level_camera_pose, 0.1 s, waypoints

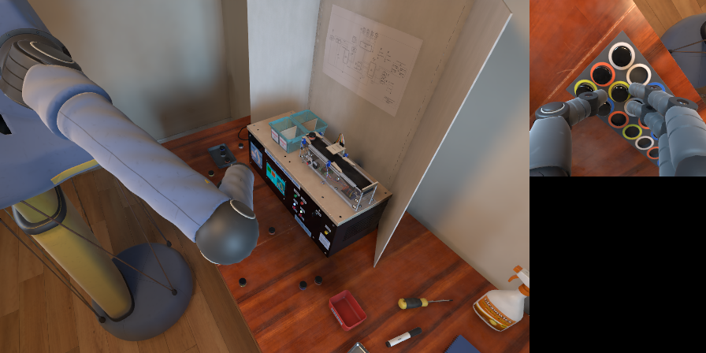R -126 1029 702, 0 100 1, -96 0 27, 30, tips 0 -27 177, 15 26 178, -15 26 178. Base. Camera 1077, 0 71 71, 100 -1 0
R468757425500600501404500527030t500500500i500500500m500500500 B500500500

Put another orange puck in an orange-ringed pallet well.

R471754424500600500403500526031m500498500
